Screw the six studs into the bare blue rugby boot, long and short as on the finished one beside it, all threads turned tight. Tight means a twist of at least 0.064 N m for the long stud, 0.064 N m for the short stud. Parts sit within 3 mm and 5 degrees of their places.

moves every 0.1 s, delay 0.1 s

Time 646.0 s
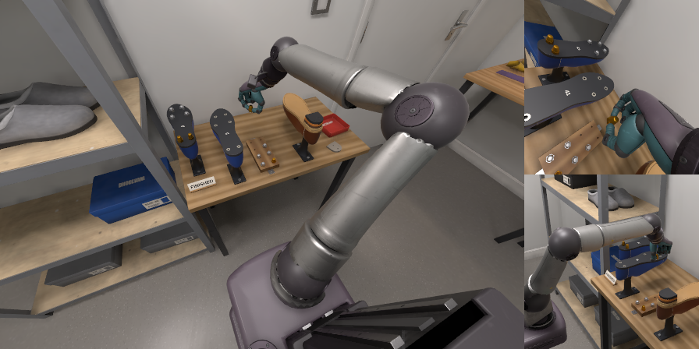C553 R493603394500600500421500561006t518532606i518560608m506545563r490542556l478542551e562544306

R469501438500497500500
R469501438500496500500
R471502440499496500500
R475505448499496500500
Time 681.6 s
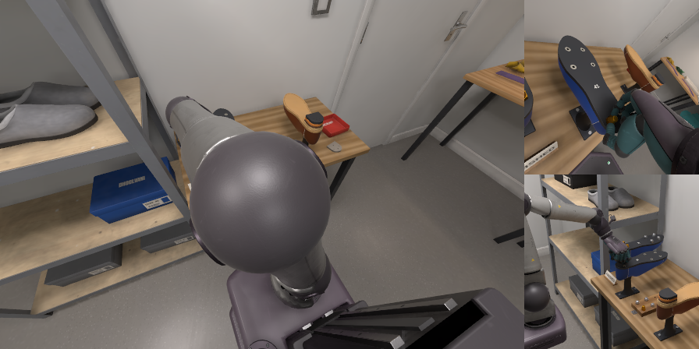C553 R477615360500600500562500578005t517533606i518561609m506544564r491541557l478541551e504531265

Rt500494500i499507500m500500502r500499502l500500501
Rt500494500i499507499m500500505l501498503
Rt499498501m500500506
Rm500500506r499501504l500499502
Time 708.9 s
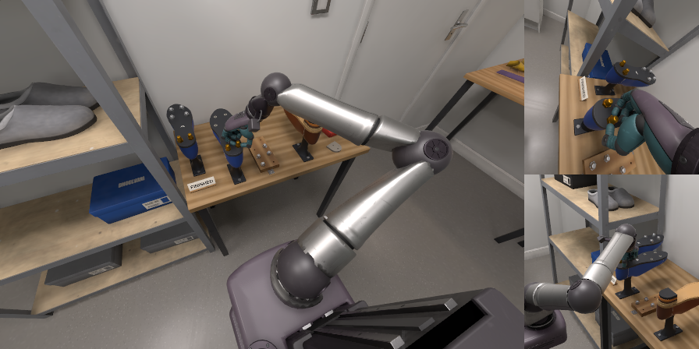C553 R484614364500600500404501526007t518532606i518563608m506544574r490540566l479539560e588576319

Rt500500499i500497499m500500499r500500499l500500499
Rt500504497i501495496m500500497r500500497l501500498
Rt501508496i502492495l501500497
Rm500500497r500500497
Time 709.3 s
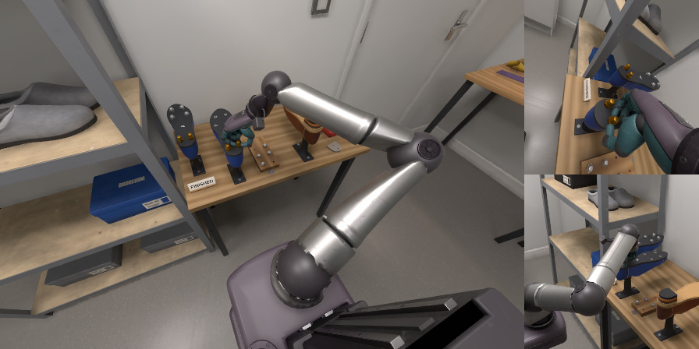C553 R484614364500600500401500517006t518532606i518561608m506544573r490540565l479539559e588578321

R501499499501502500500t501506498i502491496m500500497r500500497l501500497
R501499499501521500500t500507498m500500497
R501499498500543500500i501490495m500500497r500500497l501501498
R502500498500558500500t500506498i501491496m500500497r500500497l500500498
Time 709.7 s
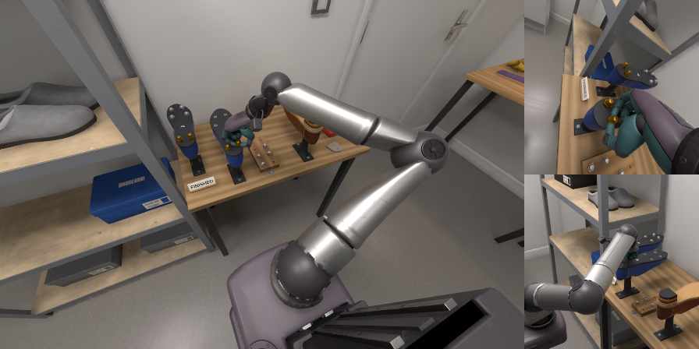C553 R484614364500600500404500527005t518533606i519561608m506544569r491540561l480539555e588576319

R502500498500563501500t500507497i501490495m500500497l500500498
R502500498501563501500m500500497r499501497l500500498
R502501498501563501500m500500497e414420426
R501501498501563500500m500501498l500501499
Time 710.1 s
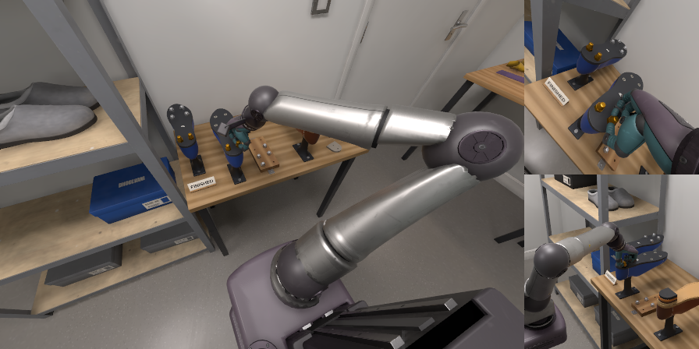C553 R485614364500600499442501582004t518533606i518561609m506544565r490540558l479539553e578549296

R501501497501565500500m500501498r500501499
R501501497501565500500l500501499
R501501497501564500500
R501501497501561500500r500501499l500501499e381495463
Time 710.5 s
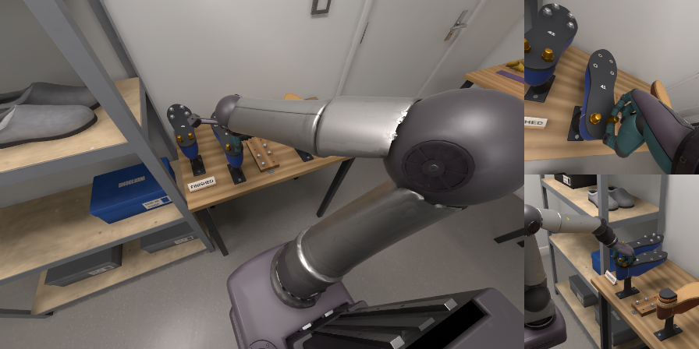C553 R485614364500600499509501600005t518533606i518561608m506545563r490541557l479540552e546530277

R501501497501555500500t500505498i501493496
R501501497501538500500t500502499i501498499
R501501498500517500500t500499500i500501500r500499501l500499501
R502500499500488500500t500496502i500503500
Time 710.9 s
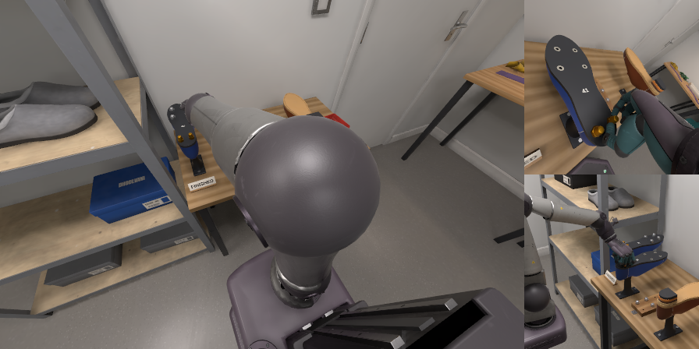C553 R485614363500600500557500582005t518533606i518561608m506545563r490542556l478541551e512529267

R502500500500465500500t500494502i499506500m500500501
R502500501500448500500t499494501m500499505r500499502l500500502e606496530
R501501501500440500500t499497499m500500506r500501505l501499505
R499500501500437500500i500500499m500500506r500500505
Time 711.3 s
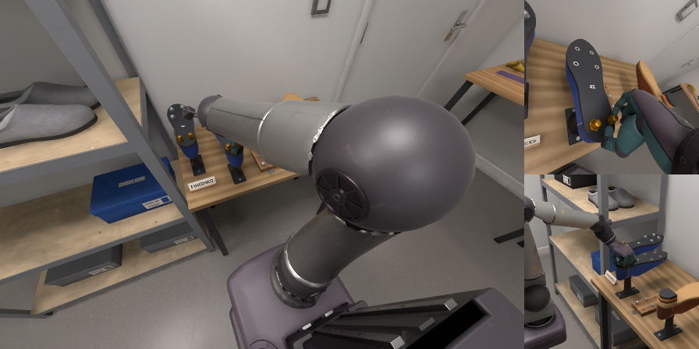C553 R486614364500600499526501596014t518527607i517567608m506544566r490540558l478540553e527528271

R499499501501436501500m500500506r500500503
R499499501501436501500m500499505r500500502l500500502
R500500501500436501500r500500502l500500502
R499500501500436500500m500500502
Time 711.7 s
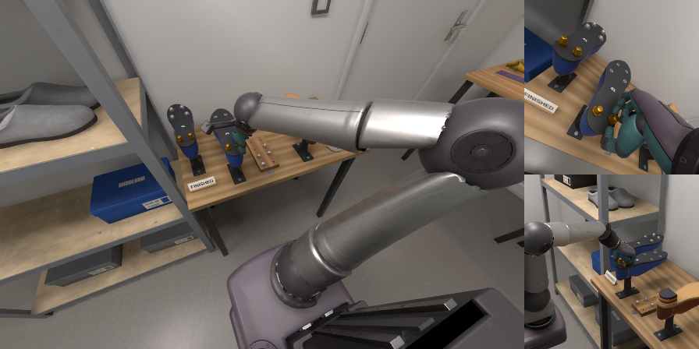C553 R485614364500600500457501590014t517527606i517567607m506543573r490541563l479539557e563537286

R499501502500436500500r500500502l500500502
R499501501500436500500r500500502
R499501501500439501500t500505500i500495500e520584570
R499501500500455501500
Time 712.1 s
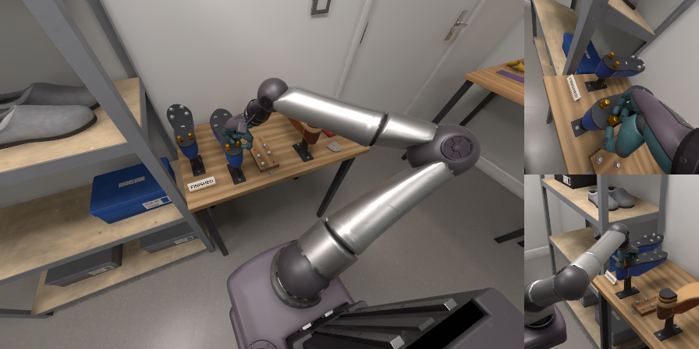C553 R484614364501600500409501541014t517527606i517567607m506544574r490541565l478539559e586564309

R500501499500474501500
Ri500495500
R500499498t500501500
Rt500502500i500501500
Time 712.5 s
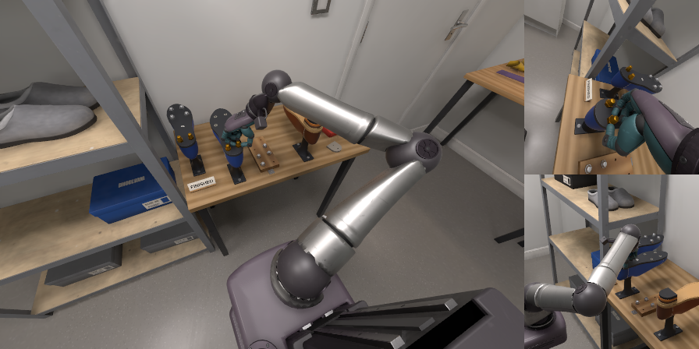C553 R484614364500600500401500512006t517532606i518562608m506544574r490541566l478539560e588578321

R500500499500503500500t501500500i500499499
R501500499501522500500t501502499i501495498m500500499r500500499l501500499
R501499499501545500500t501505497i502491496m500500497r500500497l501500497e496445451
R501499498501560500500t501507496
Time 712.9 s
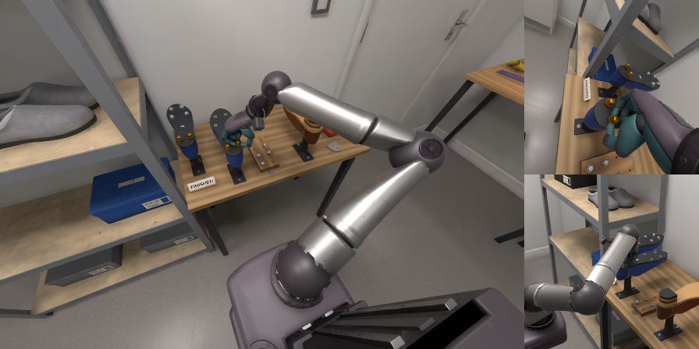C553 R484614364500600500401500517006t518532606i518561608m506544574r490541566l478539559e588577320

R502500497500565500500t501508496i502491495m500500497r500500497
R501500497500565501500m500500497r499500497l501500497
R501500497501564501500i501490495m500500497
R501500497501564501500t500506497m500500497r500500497
